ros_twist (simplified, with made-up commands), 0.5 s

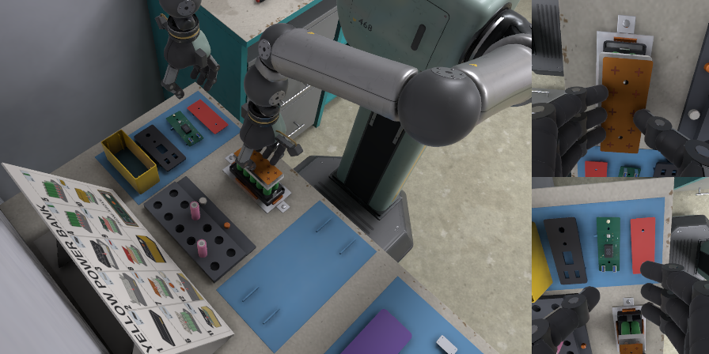R 438 -261 158, 0 1 -100, -100 0 0, 39, tips 0 -29 144, 23 27 146, 0 27 147, -23 27 147. L 428 -50 98, 0 0 -100, 100 0 0, 25, tips 0 22 144, 23 -20 146, 0 -20 146, -23 -20 146. Base. Camera 853 336 968, -40 -34 -85, -72 69 6

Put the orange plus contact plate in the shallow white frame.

right_twist: {linear: {x: 0.000, y: 0.000, z: 0.000}, angular: {x: 0.00, y: 0.00, z: 0.00}}
right_gripper: {position: 0.039}
right_thumb: {thumb_x: 0.000, thumb_y: 0.000, thumb_z: 0.000}
right_index: {index_x: 0.000, index_y: 0.000, index_z: 0.000}
right_middle: {middle_x: 0.000, middle_y: 0.000, middle_z: 0.000}
right_ring: {ring_x: 0.000, ring_y: 0.000, ring_z: 0.000}
left_twist: {linear: {x: 0.000, y: 0.000, z: 0.012}, angular: {x: 0.00, y: 0.00, z: 0.00}}
left_gripper: {position: 0.022}
left_thumb: {thumb_x: 0.000, thumb_y: 0.000, thumb_z: 0.000}
left_index: {index_x: 0.000, index_y: 0.000, index_z: 0.000}
left_middle: {middle_x: 0.000, middle_y: 0.000, middle_z: 0.000}
left_ring: {ring_x: 0.000, ring_y: 0.000, ring_z: 0.000}
cmd_vel: {linear: {x: 0.000, y: 0.000}, angular: {z: 0.000}}
